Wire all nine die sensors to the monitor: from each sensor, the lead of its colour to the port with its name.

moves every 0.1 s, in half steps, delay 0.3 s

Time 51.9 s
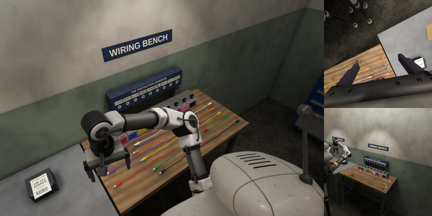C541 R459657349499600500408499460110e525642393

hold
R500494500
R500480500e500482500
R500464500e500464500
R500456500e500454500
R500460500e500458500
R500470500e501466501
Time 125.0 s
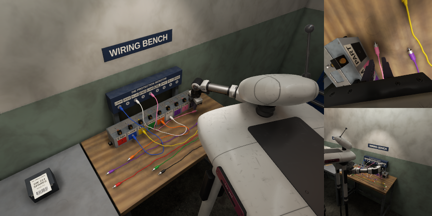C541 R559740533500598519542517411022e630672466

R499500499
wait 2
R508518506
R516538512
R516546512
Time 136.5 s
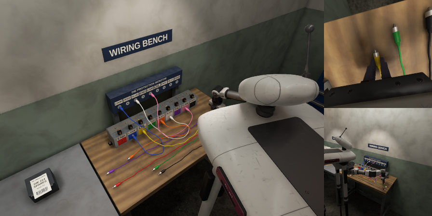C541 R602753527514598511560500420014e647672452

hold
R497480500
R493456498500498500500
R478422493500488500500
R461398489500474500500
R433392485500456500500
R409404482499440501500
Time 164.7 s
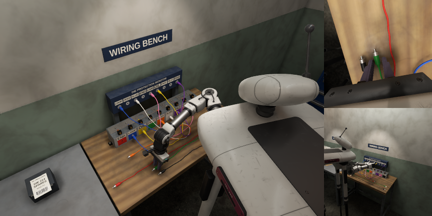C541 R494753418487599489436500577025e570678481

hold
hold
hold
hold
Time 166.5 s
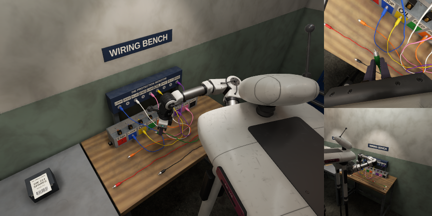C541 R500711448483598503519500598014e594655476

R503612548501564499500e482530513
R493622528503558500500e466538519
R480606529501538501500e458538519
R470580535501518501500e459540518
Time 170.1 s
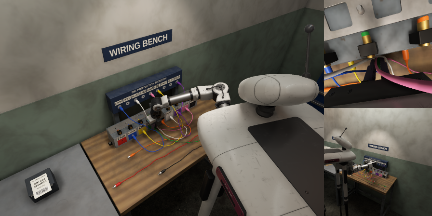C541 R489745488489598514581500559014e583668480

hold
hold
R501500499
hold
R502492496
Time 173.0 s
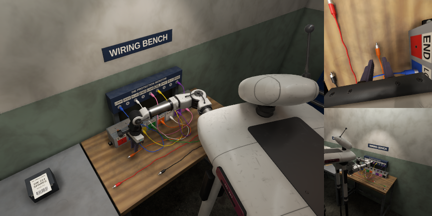C541 R461742441487599489436500577025e553678477

hold
R500500503
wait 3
R490520495500504500500
R481538490500508500500
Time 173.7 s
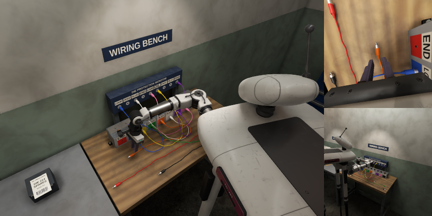C541 R461742441487599489436500577025e553678477

R481546490500508500500
R486540494
R493532495
R497522497500502500500
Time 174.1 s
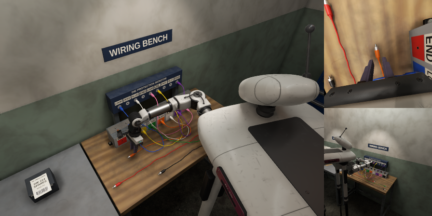C541 R459746440487599489438500579025e551680477

R499512499
R499506499500500500476
hold
R500502500
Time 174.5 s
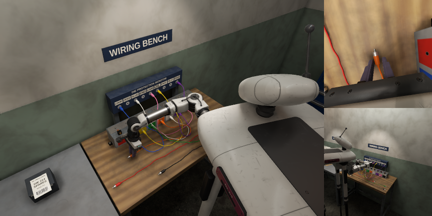C541 R457752439486599490440500580025e549683476

hold
hold
hold
hold
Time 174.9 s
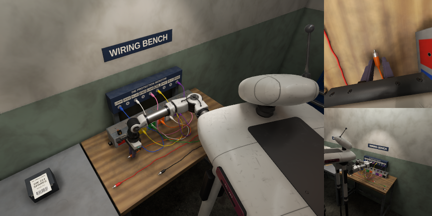C541 R457753439486599490440500580016e548683476

hold
R501482501
R503458503500502500500
R504418504500506500500
R506388503500514500500e514450501
R507370502500526500500
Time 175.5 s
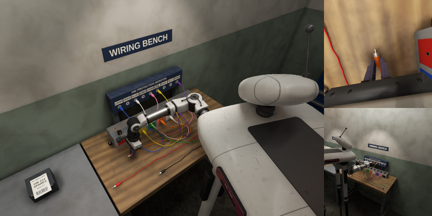C541 R457751439486599490440500580014e549683476

R512372508500536500500
R534390534500544500500
R559416563500546500500
R578440586499548499500
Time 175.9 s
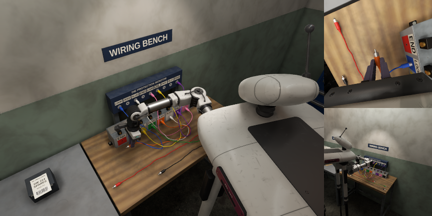C541 R458728440484598491452500588014e551673476

R584456596500550497500
R588468601501550499500
R589476602501550499500
R591482604500550500500
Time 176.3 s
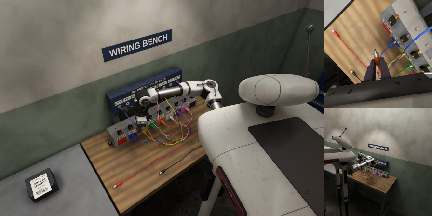C541 R471711453482598497484500599014e565661477

R589484605500550500500
R589486605500548500500
R589488605501548499500
R589488608501550499500
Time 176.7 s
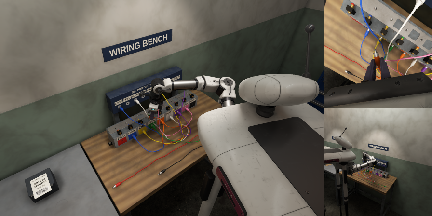C541 R490706475482598503520500598014e587657477

R588490609499550499500
R586490611499550499500
R583492611501548499500
R578494613501542499500
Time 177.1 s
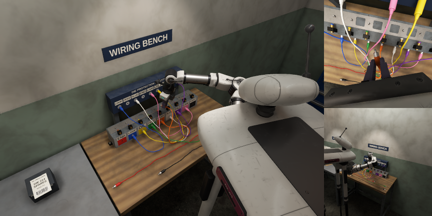C541 R511703500485598509556501583014e606655473

R570496614500532500500
R551502607500518500500
R531504591503508500500
R511506560
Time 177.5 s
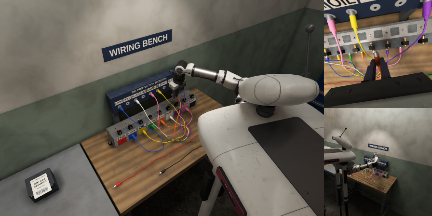C541 R525702520489599513577501564014e611655471

R498504531
R495502512
hold
hold
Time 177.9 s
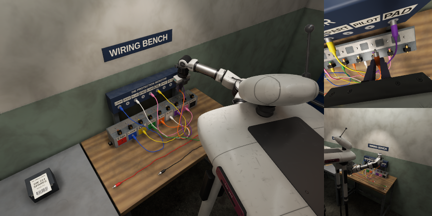C541 R532703536489598514581500559014e609657473

hold
R488502514
R476502530
R470504535
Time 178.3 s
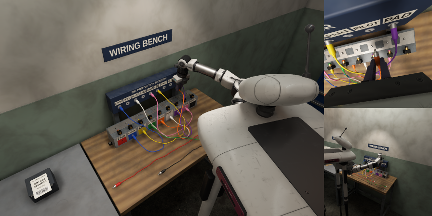C541 R531703537489598514580500559014e607658473

R473502533
R479500527
R485498522
R485500519
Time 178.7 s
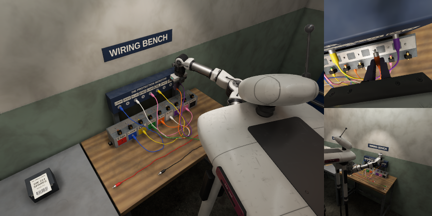C541 R526704542489598514581500559014e601659476

R485500519
R486500521
R483500523
R485500522
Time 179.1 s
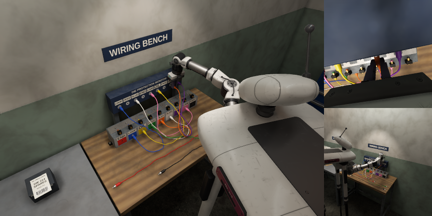C541 R523704547489598514580500559014e595660477

hold
R494500511
R500500503
R501500501
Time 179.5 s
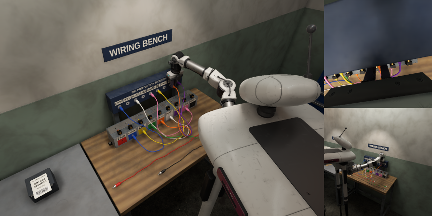C541 R522703548491599511580501560014e589661478

hold
hold
R500500500500500500500
hold
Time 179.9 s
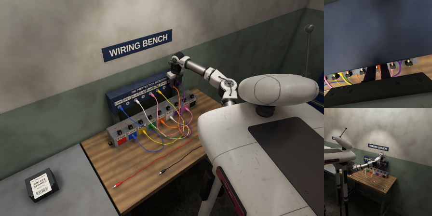C541 R522704548490599513580500560014e591660478

hold
hold
R500500500500500500511
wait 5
R501500499
R509488495501500501500
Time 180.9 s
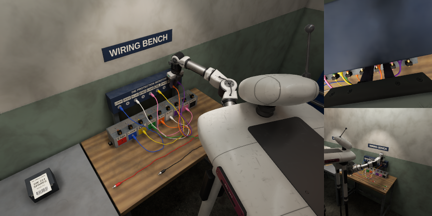C541 R522704548490599513580500560025e591660478

R521474487501502501500
R555470472501506501500
R591480458500512500500
R621500453500528500500
R630520453499542499500
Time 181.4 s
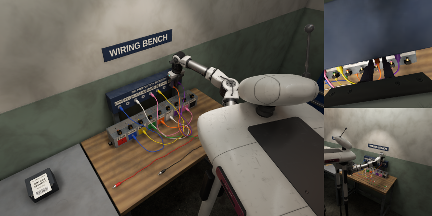C541 R524701547489598514581500559025e594659477

R631536457499552499500
R630546459497556500500
R631550460499556501500
R629552461500554500500
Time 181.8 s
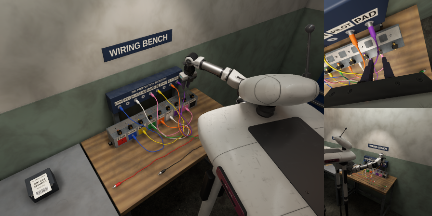C541 R549701537493598517592500540025e622655466

R627552464499554499500
R625554463497554500500
R625554466497554500500
R626556467500554500500
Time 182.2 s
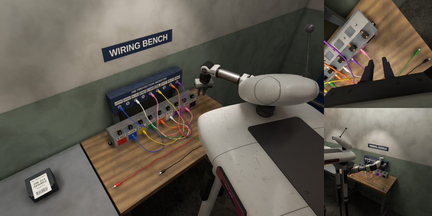C541 R573710530499598518600500506025e637655456

R623560472500552500500
R617568478499548499500
R591574491499536499500
R561578499500520500500
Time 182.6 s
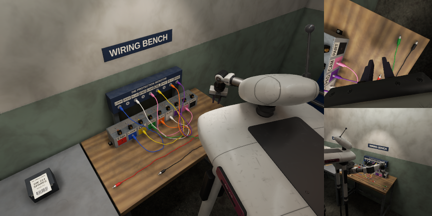C541 R599722523505598517594501467025e650657442

R531562504
R512538505
R503516503
hold
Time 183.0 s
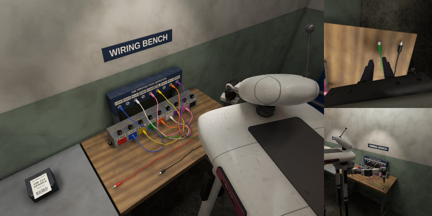C541 R618737520509599514583500444025e657662435

hold
hold
hold
R507516507500506500500
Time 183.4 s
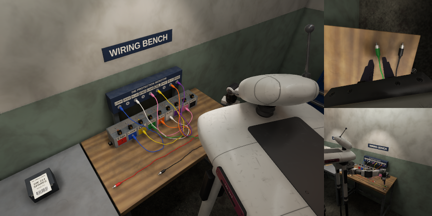C541 R620742520510598515583500444025e658665435

R513534515500512500500
R513548515500512500500
R511548512500510500500
R507536507
R503520503
R501508501
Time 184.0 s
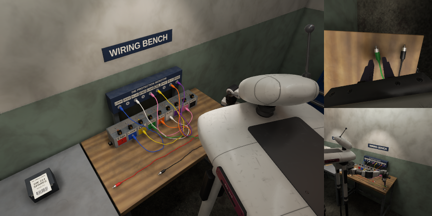C541 R622748523510598514579500439025e657668437

hold
hold
R500502500500500500476
hold
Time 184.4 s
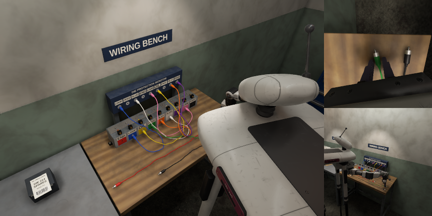C541 R623753524511599514578500437025e657671439

R500502500
hold
hold
hold
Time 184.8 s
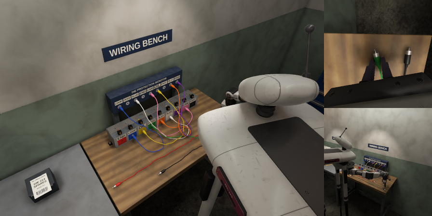C541 R623753524511598514578500437015e657671439

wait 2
R492484497
R479464492
R447442483500496500500e493470501
R415430471499490499500e487462506
R390432464499480499500
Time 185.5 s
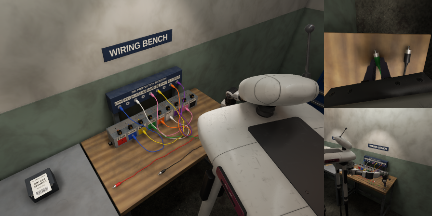C541 R622751523511598514578500437014e657671439

R382440461500472500500
R375448459499466501500
R372452459499464501500
R370456461500462500500
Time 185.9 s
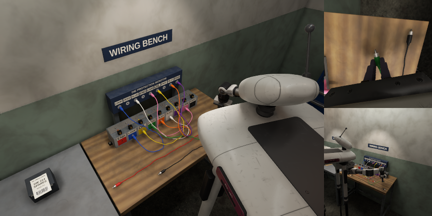C541 R604738518510598515583500445014e654663440

R370460461500462500500
R370462461499462501500e453510556
R369464462499462501500e449524562
R369466462500462500500e434510562
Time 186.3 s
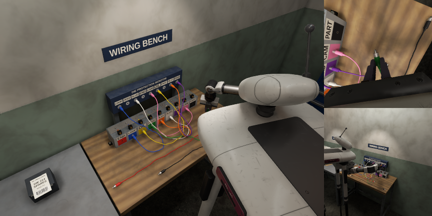C541 R577728509506598517595500468014e647657446

R368466460500462500500
R368466460500462500500
R369468462499462501500
R367468463499462501500
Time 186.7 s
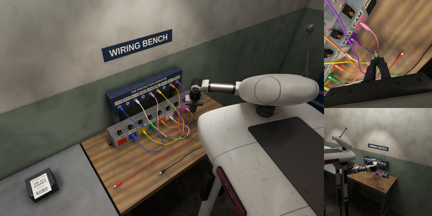C541 R549721501501598517600499495014e635658458

R367468463501464501500
R366468465501464501500
R366470465501462501500
R364470469500462500500
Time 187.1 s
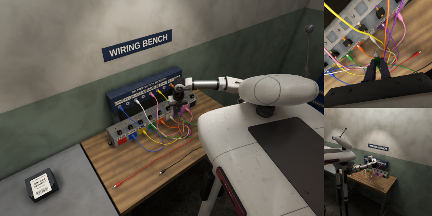C541 R522714494497599516597500522014e616655469

R364472472500464500500
R364474474500470503500
R367476480500478503500
R380482492501488501500
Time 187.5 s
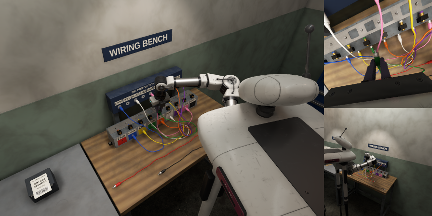C541 R494707487493599515588499547014e591653475

R399490502
R436498509501498501500
R468502512
R491502511
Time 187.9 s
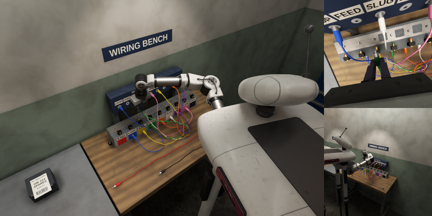C541 R467703483490599514581500559014e566653474

R500502506
hold
hold
R488502516
